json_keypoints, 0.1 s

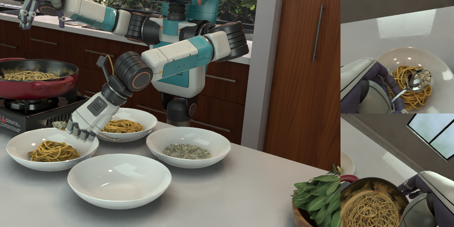R 560 -130 306, 0 0 -100, 99 -17 0, 93, tips 15 -10 122, 21 103 119, 4 105 123, -13 105 119, -28 101 98. L 701 163 80, -24 -54 -81, -97 7 24, 0, tips 18 -32 104, 20 -49 107, 6 -30 90, -9 -33 100, -18 -32 71. Camera 1412 922 490, -78 -53 -32, -58 81 5
{"right": {"points": [559.6, -129.7, 426.2, 503.8, -120.3, 306.2, 615.3, -139.1, 306.1], "thumb": [14.8, -9.7, 122.0], "index": [21.3, 103.4, 119.1], "middle": [3.9, 105.1, 122.9], "ring": [-12.5, 105.4, 119.5], "little": [-28.4, 101.5, 98.4]}, "left": {"points": [729.6, 227.2, 177.0, 691.1, 163.3, 82.4, 710.5, 162.0, 77.6], "thumb": [18.0, -32.0, 104.4], "index": [20.4, -49.3, 107.5], "middle": [6.2, -30.3, 89.9], "ring": [-8.8, -32.8, 100.3], "little": [-18.2, -32.0, 71.0]}}

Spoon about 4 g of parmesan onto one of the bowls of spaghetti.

{"right": {"points": [559.3, -130.0, 426.2, 503.5, -120.6, 306.3, 615.0, -139.5, 306.2]}, "left": {"points": [730.4, 220.0, 184.3, 693.4, 163.7, 84.5, 712.8, 161.9, 80.3], "thumb": [17.4, -32.8, 103.7], "index": [21.0, -45.6, 105.8], "middle": [5.4, -34.1, 96.6], "ring": [-7.9, -29.1, 95.4], "little": [-18.2, -32.1, 71.1]}}
